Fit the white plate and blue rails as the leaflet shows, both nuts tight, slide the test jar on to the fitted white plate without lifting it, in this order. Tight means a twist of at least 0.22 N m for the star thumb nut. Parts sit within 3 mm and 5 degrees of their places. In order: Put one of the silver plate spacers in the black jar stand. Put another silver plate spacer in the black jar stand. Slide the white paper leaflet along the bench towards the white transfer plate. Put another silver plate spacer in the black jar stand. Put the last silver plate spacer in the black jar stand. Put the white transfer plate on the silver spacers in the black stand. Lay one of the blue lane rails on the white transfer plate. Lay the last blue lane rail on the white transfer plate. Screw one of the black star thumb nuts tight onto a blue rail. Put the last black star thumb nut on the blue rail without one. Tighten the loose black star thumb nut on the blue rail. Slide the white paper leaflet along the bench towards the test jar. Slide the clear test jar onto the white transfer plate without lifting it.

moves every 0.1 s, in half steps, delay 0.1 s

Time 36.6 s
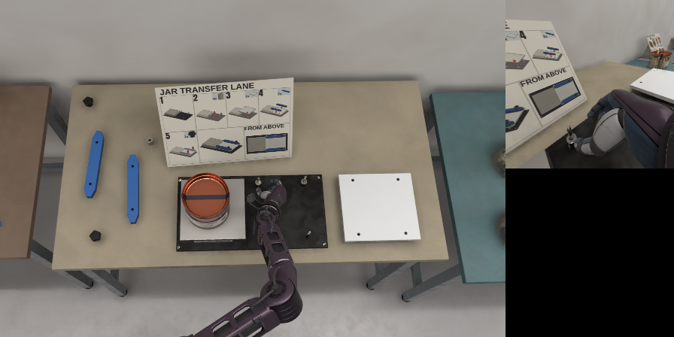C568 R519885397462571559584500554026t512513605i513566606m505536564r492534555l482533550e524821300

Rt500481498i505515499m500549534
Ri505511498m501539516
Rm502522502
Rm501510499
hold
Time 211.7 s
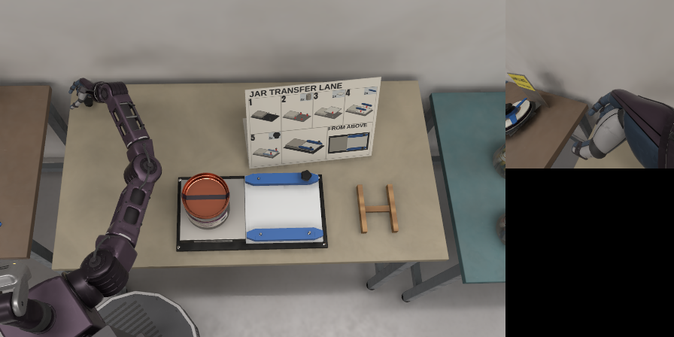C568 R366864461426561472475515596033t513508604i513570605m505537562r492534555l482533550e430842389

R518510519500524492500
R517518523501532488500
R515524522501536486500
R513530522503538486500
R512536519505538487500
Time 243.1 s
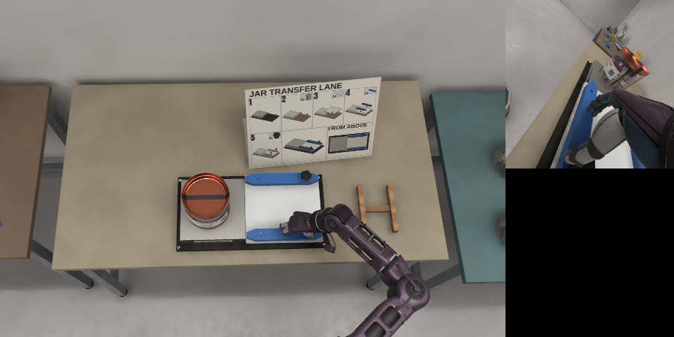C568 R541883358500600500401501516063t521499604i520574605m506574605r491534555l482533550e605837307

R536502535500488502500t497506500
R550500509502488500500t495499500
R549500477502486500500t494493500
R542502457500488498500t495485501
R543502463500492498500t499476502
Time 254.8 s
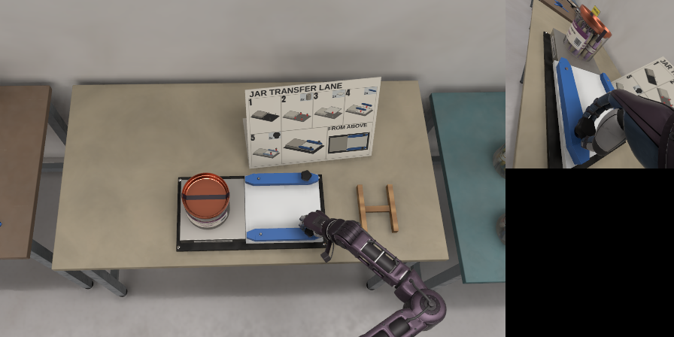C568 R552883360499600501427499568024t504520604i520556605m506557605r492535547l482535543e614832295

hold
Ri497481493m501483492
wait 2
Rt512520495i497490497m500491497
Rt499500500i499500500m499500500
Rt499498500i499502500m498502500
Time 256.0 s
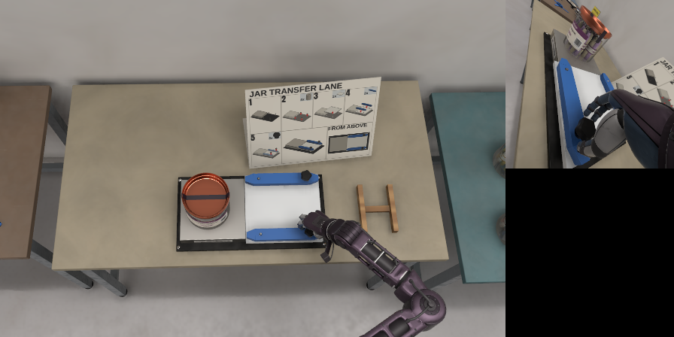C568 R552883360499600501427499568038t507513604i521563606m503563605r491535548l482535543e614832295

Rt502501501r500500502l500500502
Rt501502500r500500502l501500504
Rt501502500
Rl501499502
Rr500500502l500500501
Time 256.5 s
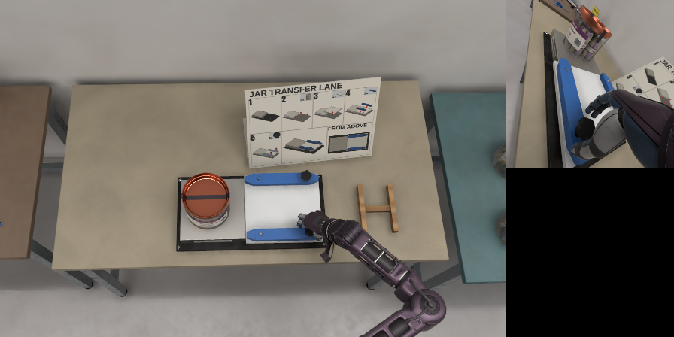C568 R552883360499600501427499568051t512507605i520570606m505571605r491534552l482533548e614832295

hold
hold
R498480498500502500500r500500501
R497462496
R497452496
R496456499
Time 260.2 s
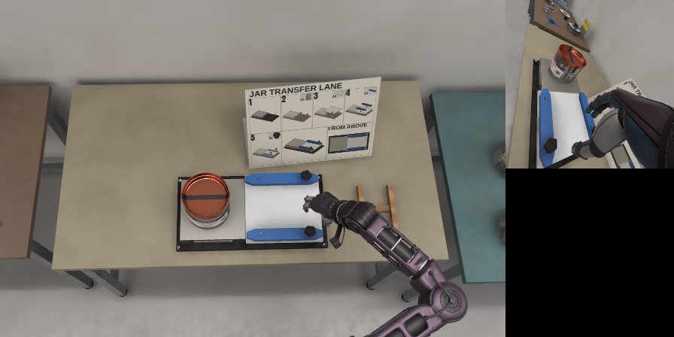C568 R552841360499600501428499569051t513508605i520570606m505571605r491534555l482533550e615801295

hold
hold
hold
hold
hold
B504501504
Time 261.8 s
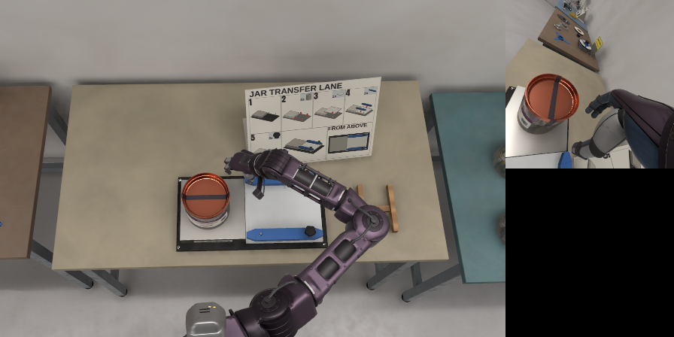C568 R493840390499600501413499549051t513508605i520570606m505571605r491534555l482533550e569799344

B563530567
B562529567
B563529568
B561528565
B559527562
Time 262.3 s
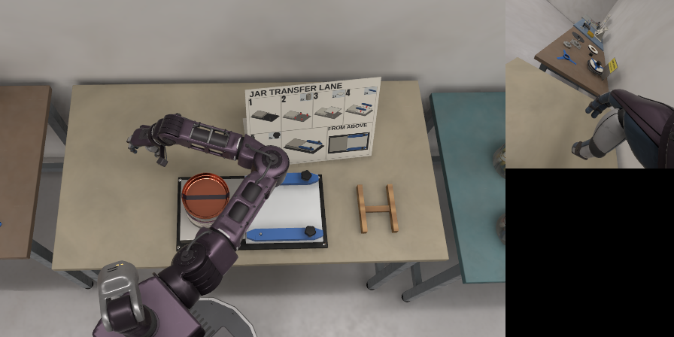C568 R425840406499600500403499525051t513508605i520570606m505571605r491534555l482533550e511799380

B556526560
B551524555
B546521549
B541518543
B535515537
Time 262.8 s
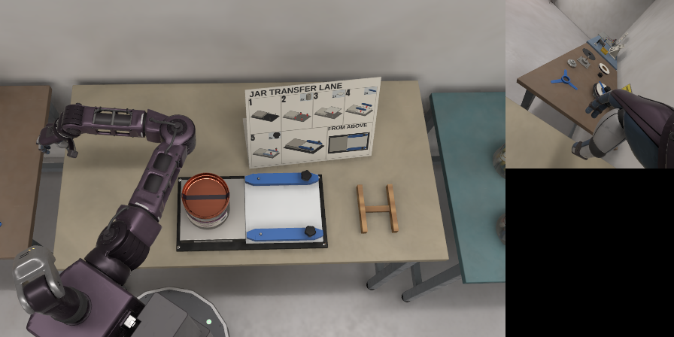C568 R370840406499600500400499506051t513508605i520570606m505571605r491534555l482533550e456799398

B527511529
B520508521
B512505512
hold
hold
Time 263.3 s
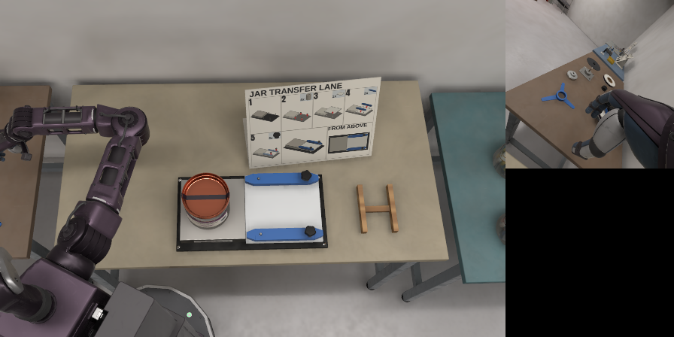C568 R339840401499600500400499494051t513508605i520570606m505571605r491534555l482533550e429798403

hold
hold
hold
hold
hold
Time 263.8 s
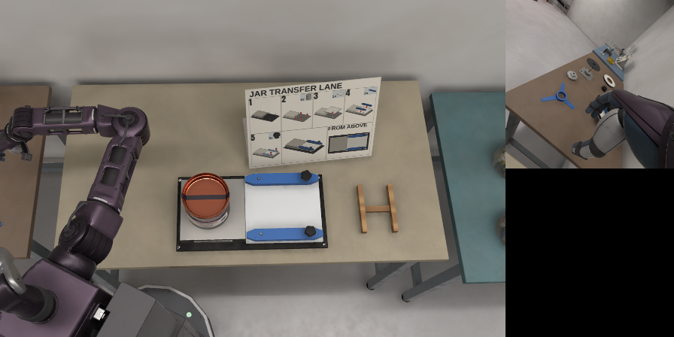C568 R339840401499600500400499494051t513508605i520570606m505571605r491534555l482533550e429799403

hold
E497500
E480500
E451500
E417500
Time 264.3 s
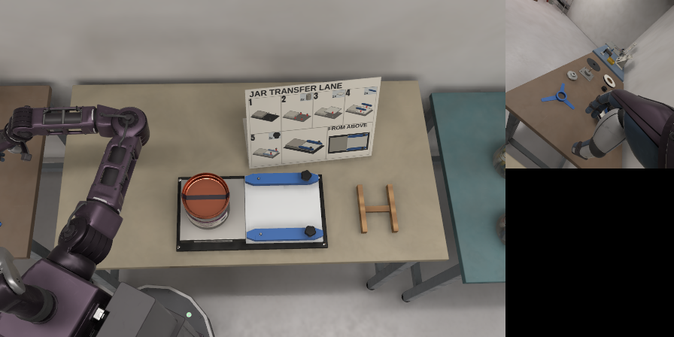C568 R339840401499600500400499494051t513508605i520570606m505571605r491534555l482533550e429799403

E388500
E372500
E371500
E385500
E415500
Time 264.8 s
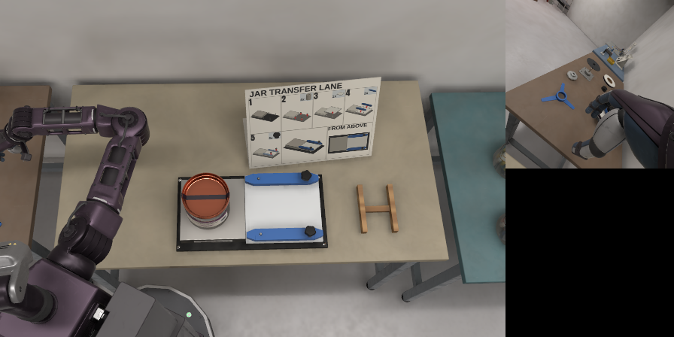C568 R339840401499600500400499494051t513508605i520570606m505571605r491534555l482533550e429799403

E451500
hold
hold
hold
hold
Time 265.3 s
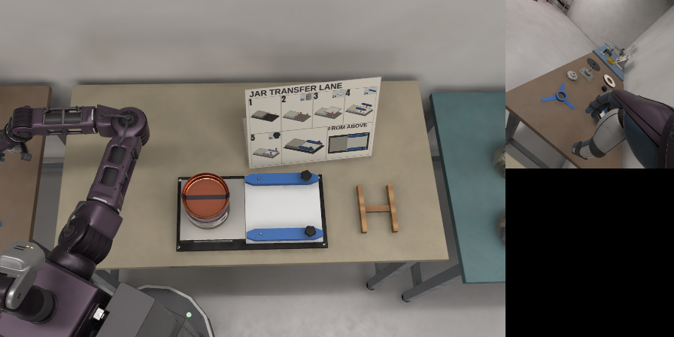C568 R339840401499600500400499494051t513508605i520570606m505571605r491534555l482533550e429799403

hold
hold
R518500508496506493500t500501500m501499500
R539502518493514485500t501510499i500495499m501495499r500500499l500500499
R559506528489520478500t500503500i500497500m500497500r500500501l500499500
R572510531488524474500t501513499i500493500m500493499r500500499l500500499
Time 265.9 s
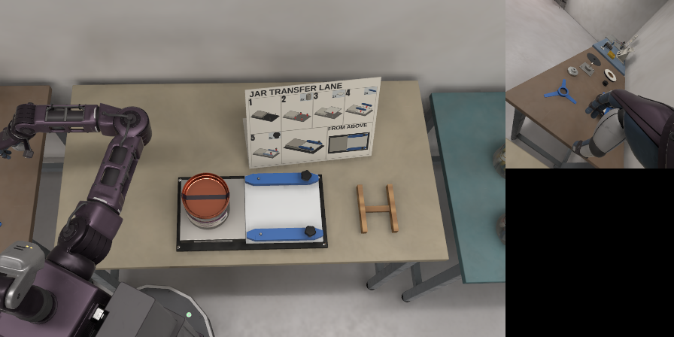C568 R344841403505600496400505500044t513512604i520568605m505569605r491534555l482533550e431797402

R585512535490526472500t499497500i500501500m500500501r500500501l500500501
R592514537492526471500i500501500m500501500
R600514538494524471500
R604516537494522471500t500497500m500501500
R604514535496522472500
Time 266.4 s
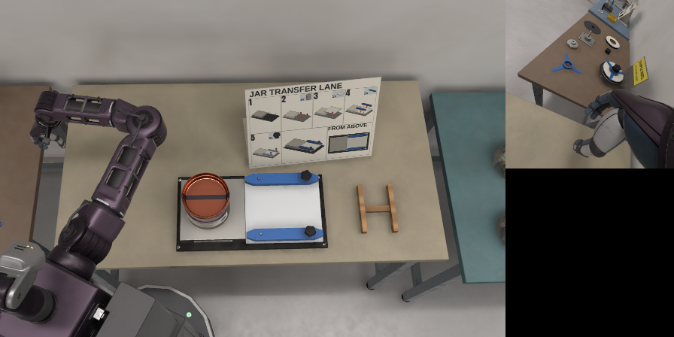C568 R368844413527595485406529520044t512511604i520567605m505568605r491534556l482533550e441790399

R606516534496522474500
R606514534499520476500
R607516532501520477500
R605516531502518479500
R607516530504518479500
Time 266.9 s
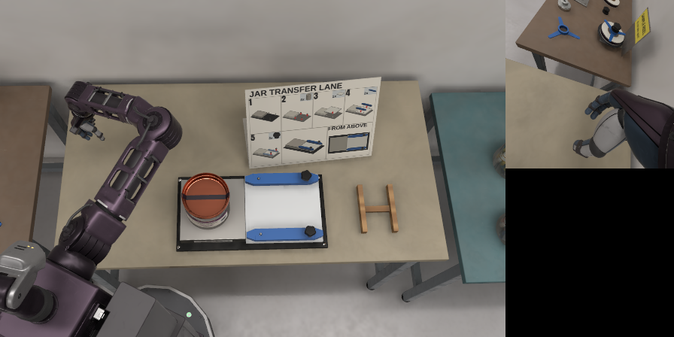C568 R395848421542588477419548535044t513511604i520567605m505568605r491534556l482533550e450781393

R607514530504518479500e524476478
R609514530504518479500e520482481
R609516530506518480500e519482482
R608516528506518482500e515484484
R608516526508518482500
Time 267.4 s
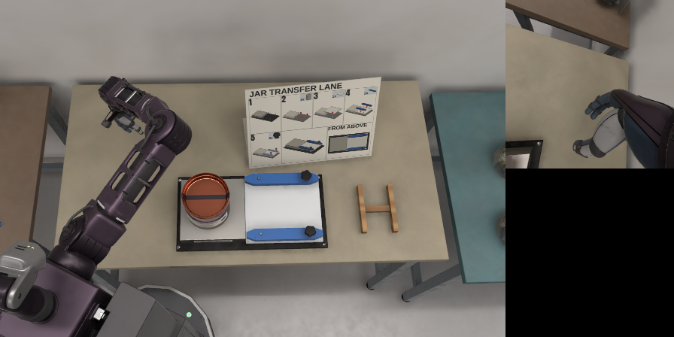C568 R423852429552581472435559548044t513511604i520567605m505568605r491534556l482533550e456774388

R606514526509518484500
R608514526509518484500
R607514524511520483500
R609516523513520483500
R611514523513520485500
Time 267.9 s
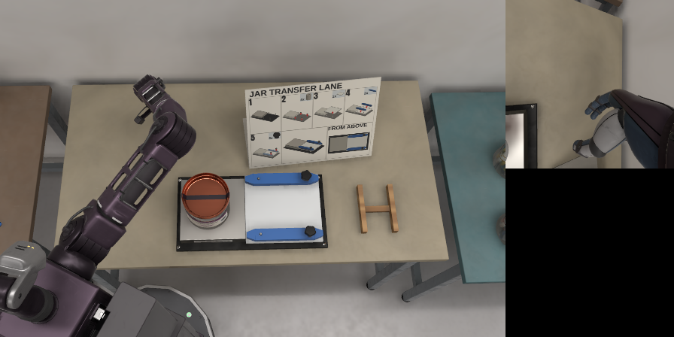C568 R448855435557576469451562561044t513511604i520567605m505568605r491534556l482533550e459772385

R611514521515522486500
R609514519515524486500
R608514518517524486500
R603512514520526488500
R590510511518524490500
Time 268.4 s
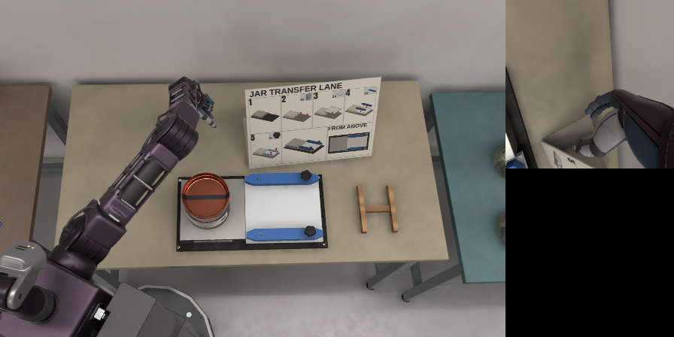C568 R479860441560573466474558577044t513511604i520567605m505568605r491534556l482533550e460774385

R571508507517520492500
R550506505513516495500
R533504503512512497500
R515502501
hold
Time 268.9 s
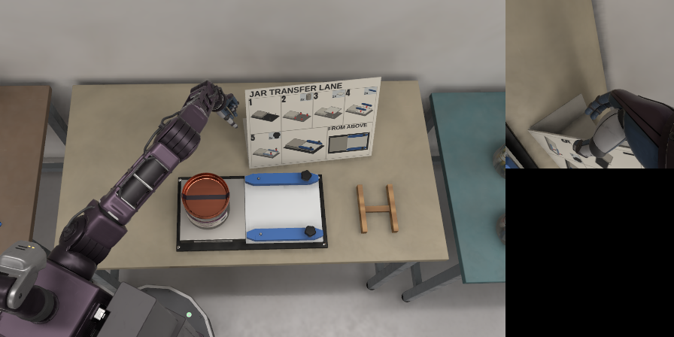C568 R494862443557574466489549586044t513511604i520567605m505568605r491534556l482533550e461777385

hold
R495498497500500498500
hold
hold
hold
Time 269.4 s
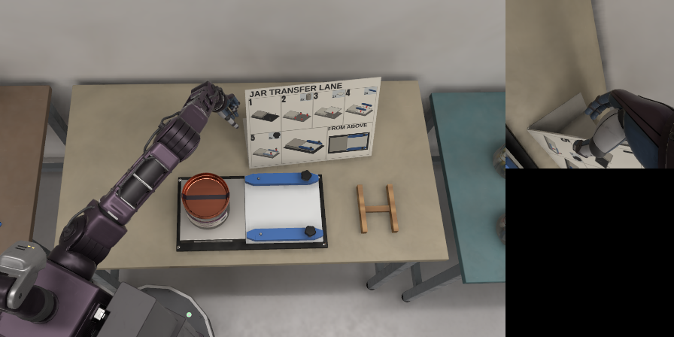C568 R494862443558574466489549587044t513511604i520567605m505568605r491534556l482533550e461777385

hold
hold
R494498499
hold
hold
R495498497
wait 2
R522504497
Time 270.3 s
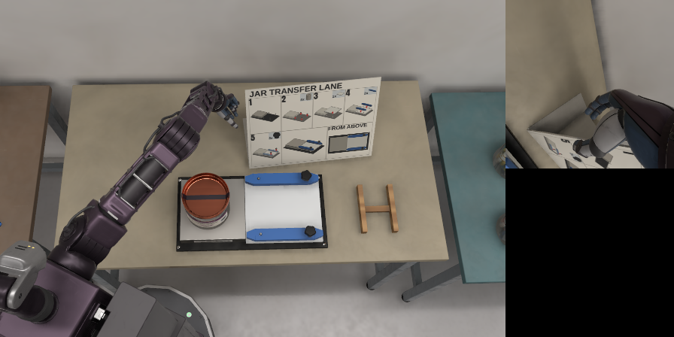C568 R494862443558574466489549587044t513511604i520567605m505568605r491534556l482533550e461777385

R546512496
R558514496
R554512496
R544508497
R530506498
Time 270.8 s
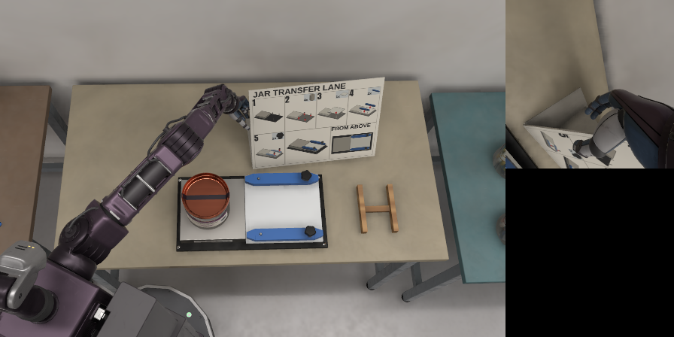C568 R504864442558574465489549587044t513511604i520567605m505568605r491534556l482533550e463784385

R514502497
Rl501500499
hold
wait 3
R497496495
hold
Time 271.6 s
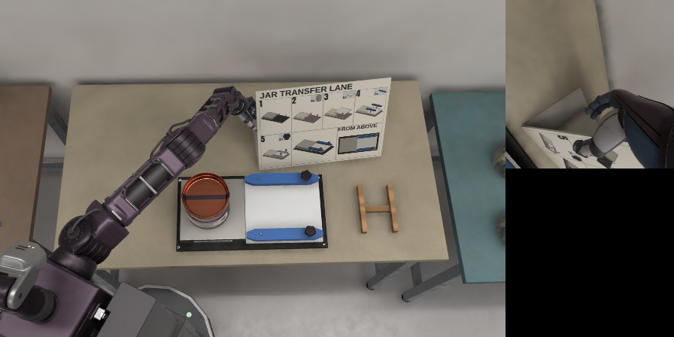C568 R509865442558574466489549587044t513511604i520567605m505568605r492534556l483533550e464788384

hold
hold
Rt500505500i500495500m500495500
hold
Rt500505500i500495500m500495500
Rt500504500i500495500m500495500
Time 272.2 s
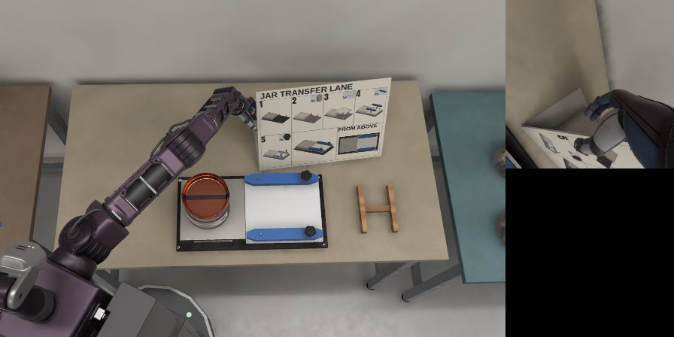C568 R509865442558574466489549587037t513515604i520563605m505564605r492534556l483533550e464788384

Rt500504500i500495500m500495500
Rt500504500i500495500m500495500
Rt500504500i500495500m500495500
Rt500504500i500495500m500495500
Rt500504500i500495500m500495500
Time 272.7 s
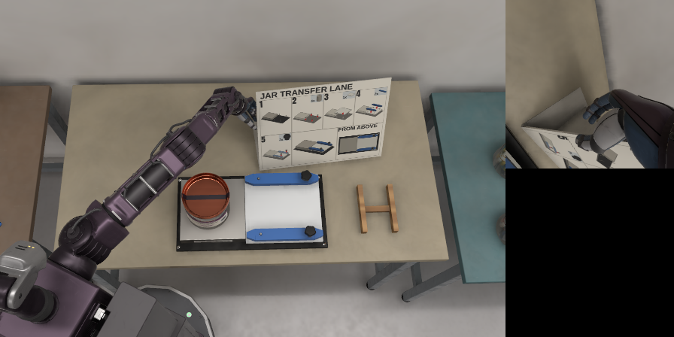C568 R509865442558574466489549587026t513519604i520557605m505557605r492534556l483533550e464788384

Rt500504500i500495500m500495500
Rt500504500i500495500m500495500
Rt500504500i500495500m500495500
Rt500504500i500494500m500494500
Rt500505500i500494500m500494500
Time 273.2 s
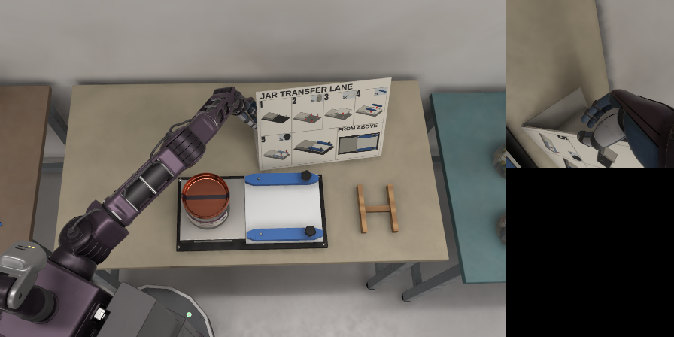C568 R509865442558574466489549587011t513525604i520549606m505549606r492534556l483533550e464788384

Rt500505500i500494500m500494500
Rt500505500
Rt500505500
Rt499505500
R493498497t499505500m500499500
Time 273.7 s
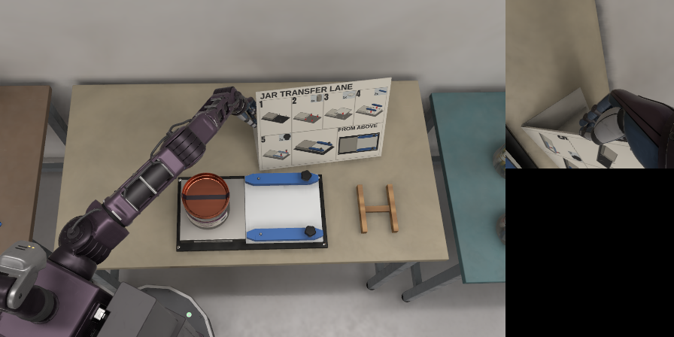C568 R509865442558574466489549587000t513532605i520543606m505543606r492534556l483533550e464788384

R477498497t500504499i499497499m500497499
R457496499t501514494i498493497m499493496r500500498l500500499
R434496498500502500500t502516493i497491496m499492495l500500498
R418498499t504530483i495485492m498486490r500500497
R409498497t505532480i495483491m499484489l500500498
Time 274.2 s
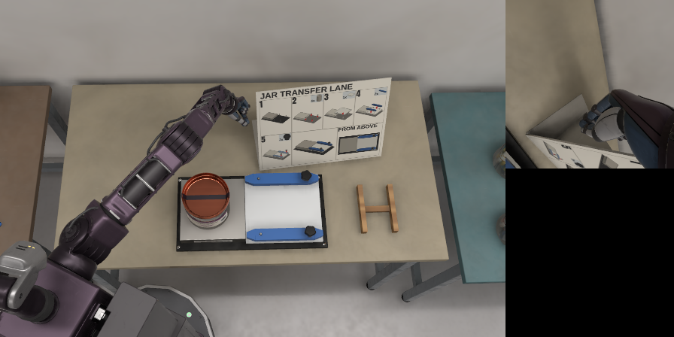C568 R500865442558574465490549587000t512537604i519541605m505540605r492534554l482533548e462783385

R407498498r500500498l500500498
R407498498500502502500t505528482i495485492r500500498
R408500499t505527482m499486490r500500498l501501498
R408500499r500500498
R408500499r500500498l500501498
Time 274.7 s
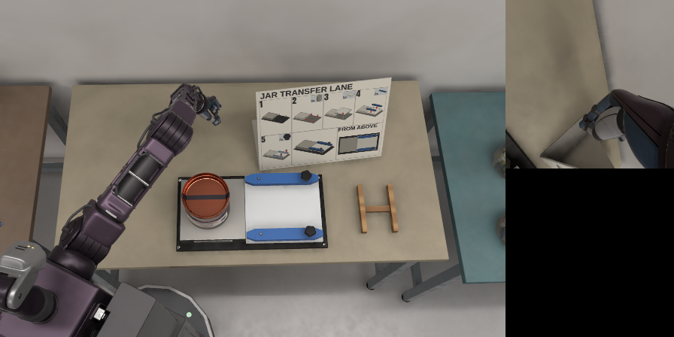C568 R478865442557574465490548587000t512541602i519539604m504540604r492534551l482534546e457775388

R408498499500502500500r500500498l500500498
R406500500r500501498
R408500499m499486491r500501498l500501499
R412500499l500501499
R420498499r500501499
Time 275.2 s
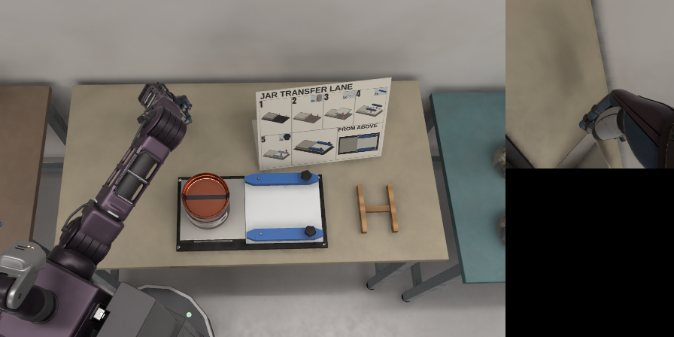C568 R455865443557574465491548587000t512541602i519539604m505540604r492534548l482534543e453776391

R432498498500502500500
R447500499
R463500500r499501499
R479500498
hold
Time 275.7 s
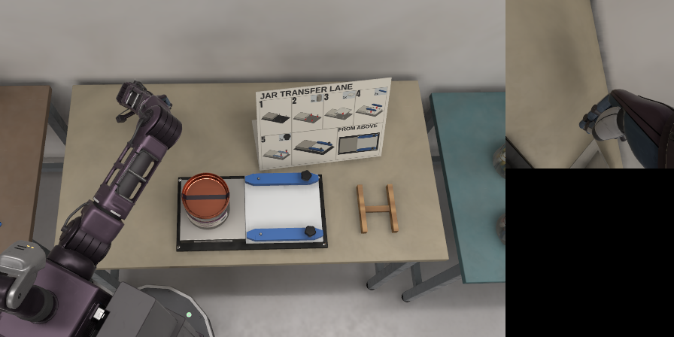C568 R442865443556574464492548587000t512541602i519539604m505540604r492535547l482535543e450780394

hold
R500498498
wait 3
R500500500
hold
hold
R500500498
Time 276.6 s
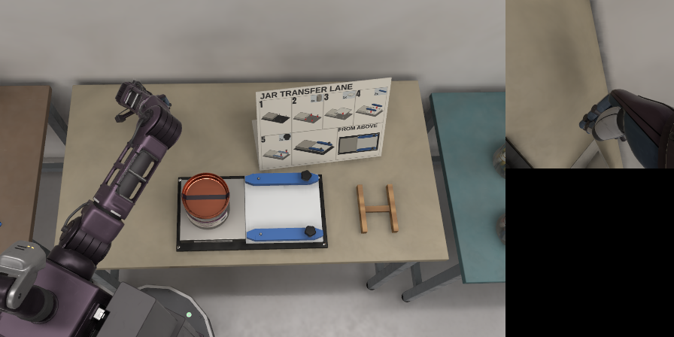C568 R441865443556574464492548587000t512541602i519539604m505540604r491536547l482535543e450780394

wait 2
R520494518496496491500t504522486i497489494m499489493r500500501
R543488540494490481500t502502498i500504500m500504499r500500503l500500501
R565484555491486475500t500479502i502520502m501521502r501498507l501499504
R576478559491486475500t501473503i503527502m500524502r500499505l501498506
R586472557493486475500t500472503i501519501
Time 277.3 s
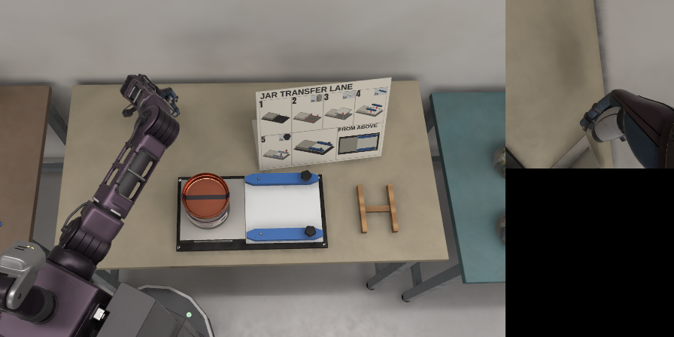C568 R449863450565567464492553585000t513539602i520545605m505545604r491535550l482535544e448784395

R593466550495486477500i499513499m500512500r500500502l500499503
R597462542496486480500
R599458534497488484500r500500502l500500501
R601456523499490488500r500500501l500500501
R601450511503492493500t500499500
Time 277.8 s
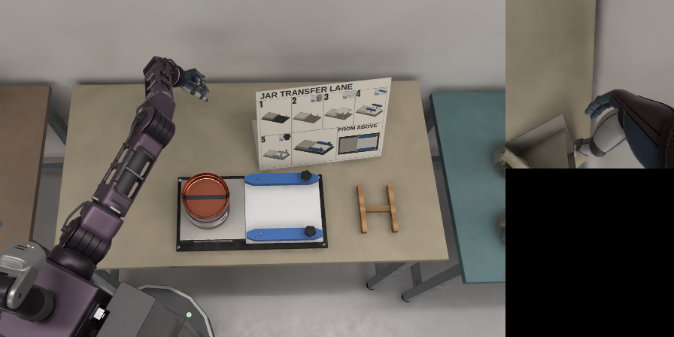C568 R470856462578554468493559581043t513512605i520567606m505567605r492534554l482533549e444789397

R598446491506496501500
R588444473510500506500
R568448457513502512500
R544460448514504515500
R522474450510506516500e544450458
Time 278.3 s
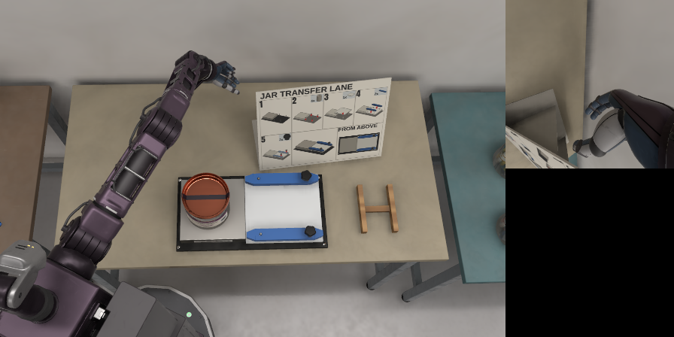C568 R496843460579555474490554583044t513511605i520568605m505567605r492534555l482533550e451779393

R508484461507506513500
R499492478504504507500
hold
hold
hold
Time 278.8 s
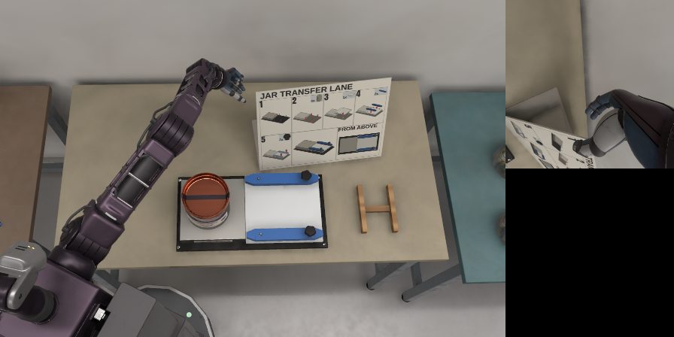C568 R499840453573563474488548587044t513511605i520568605m505567605r492534555l482533550e458770385

hold
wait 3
R495496497
hold
hold
hold
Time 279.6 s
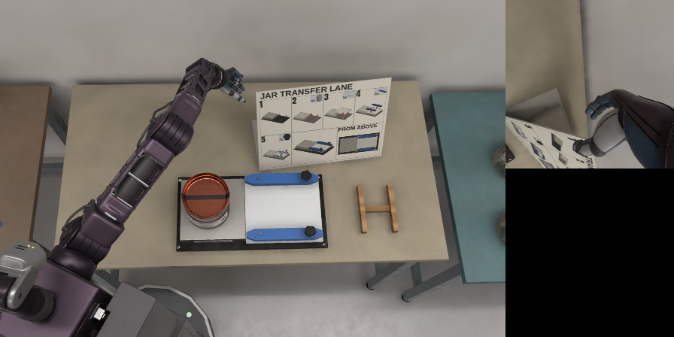C568 R499839453573563474488549587044t513511605i520568605m505567605r492534555l482533550e458770385

R525504501
R550510504
R564514504
R560514503500500502500
R547510500
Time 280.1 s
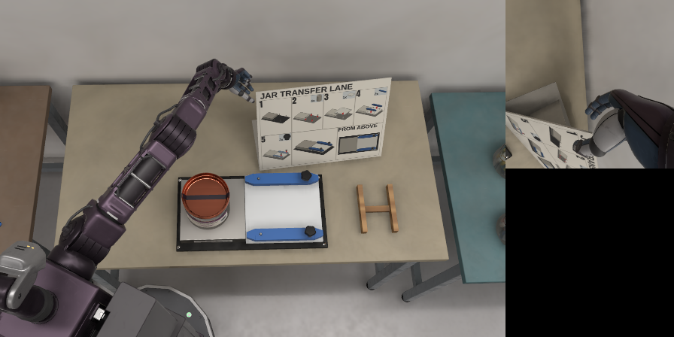C568 R508841453573564474488549587044t513511605i520568605m505567605r492534555l482533550e459776386

R533504499
R514500499
R502498498
hold
hold
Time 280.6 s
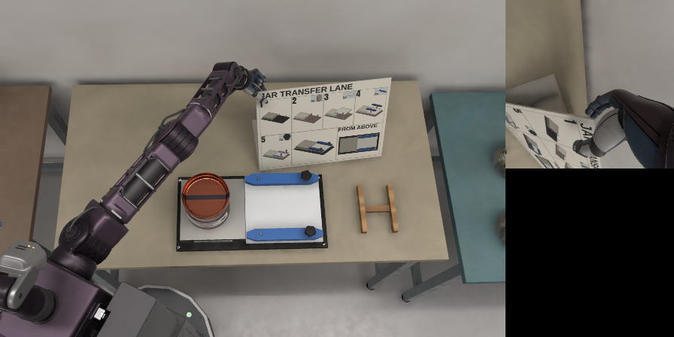C568 R516843454572564474488549587044t513511605i520568605m505567605r492534555l482533550e459786388

hold
hold
R492498493
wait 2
R495496495
hold
